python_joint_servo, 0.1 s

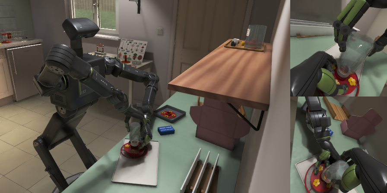R joints 129 20 -140 120 68 -16 59, 413 -20 143, 0 0 -100, 58 81 0, 47, tips 13 17 124, 21 78 125, 4 80 125, -13 71 122, -27 74 109. L joints 62 45 -96 109 -144 12 -86, 417 -11 42, -22 -77 -60, -96 29 -1, 36, tips 16 -11 124, 15 -81 126, 6 -43 74, -10 -40 66, -22 -39 59. Torso joints 416. Base. Camera 945 -851 741, -46 80 -39, 86 51 4
right.servo_j([2.254, 0.356, -2.442, 2.088, 1.195, -0.278, 1.028])
right.gripper.move(0.047)
right.move_thumb(0.013, 0.017, 0.124)
right.move_index(0.021, 0.078, 0.125)
right.move_middle(0.004, 0.080, 0.125)
right.move_ring(-0.013, 0.071, 0.122)
right.move_little(-0.027, 0.074, 0.109)
left.servo_j([1.081, 0.787, -1.679, 1.902, -2.521, 0.212, -1.502])
left.gripper.move(0.036)
left.move_thumb(0.016, -0.011, 0.124)
left.move_index(0.015, -0.081, 0.126)
left.move_middle(0.006, -0.043, 0.074)
left.move_ring(-0.010, -0.040, 0.066)
left.move_little(-0.022, -0.039, 0.059)
torso.move(0.416)
base.move(0.000, 0.000, 0.000)

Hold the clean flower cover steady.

right.servo_j([2.193, 0.406, -2.358, 2.116, 1.089, -0.417, 1.165])
right.gripper.move(0.032)
right.move_thumb(0.019, 0.059, 0.110)
right.move_index(0.021, 0.054, 0.120)
right.move_middle(0.006, 0.062, 0.121)
right.move_ring(-0.013, 0.069, 0.121)
left.servo_j([1.060, 0.775, -1.685, 1.881, -2.535, 0.226, -1.510])
left.move_thumb(0.001, -0.012, 0.123)
left.move_index(0.012, -0.082, 0.126)
left.move_little(-0.021, -0.039, 0.059)
